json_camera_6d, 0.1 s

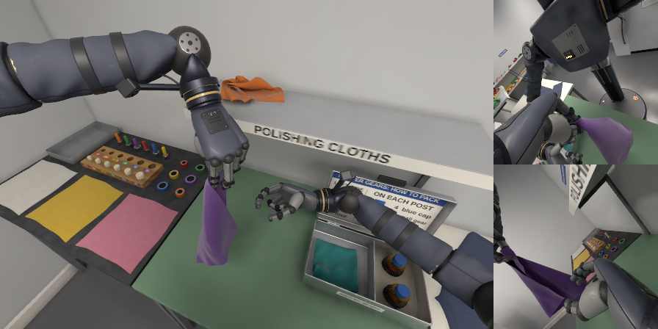R 50 115 551, -81 47 -35, -58 -56 60, 35, tips 15 22 124, 24 72 125, 6 72 125, -10 40 66, -21 39 60. L -55 32 405, -1 73 68, -51 -59 63, 0, tips 14 -41 125, 23 -48 125, 6 -52 126, -10 -43 56, -22 -42 51. Head 0 43. Camera 721, 0 -73 -68
{"right": {"position": [0.050, 0.115, 0.551], "rotation": [-0.083, -0.687, -0.722, -0.580, -0.556, 0.596], "gripper": 0.035, "thumb": [0.015, 0.022, 0.124], "index": [0.024, 0.072, 0.125], "middle": [0.006, 0.072, 0.125], "ring": [-0.010, 0.040, 0.066], "little": [-0.021, 0.039, 0.060]}, "left": {"position": [-0.055, 0.032, 0.405], "rotation": [-0.859, 0.343, -0.379, -0.511, -0.587, 0.628], "gripper": 0.000, "thumb": [0.014, -0.041, 0.125], "index": [0.023, -0.048, 0.125], "middle": [0.006, -0.052, 0.126], "ring": [-0.010, -0.043, 0.056], "little": [-0.022, -0.042, 0.051]}, "head": [0.000, 0.750]}

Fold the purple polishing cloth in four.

{"right": {"position": [0.050, 0.115, 0.551], "rotation": [-0.083, -0.687, -0.722, -0.580, -0.556, 0.596], "gripper": 0.035, "thumb": [0.015, 0.022, 0.124], "index": [0.024, 0.071, 0.125], "middle": [0.006, 0.072, 0.125], "ring": [-0.010, 0.041, 0.066], "little": [-0.021, 0.038, 0.059]}, "left": {"position": [-0.055, 0.031, 0.405], "rotation": [-0.860, 0.343, -0.378, -0.511, -0.587, 0.628], "gripper": 0.000, "thumb": [0.018, -0.073, 0.110], "index": [0.019, -0.034, 0.119], "middle": [0.005, -0.036, 0.117], "ring": [-0.011, -0.042, 0.056], "little": [-0.022, -0.042, 0.051]}, "head": [0.000, 0.750]}
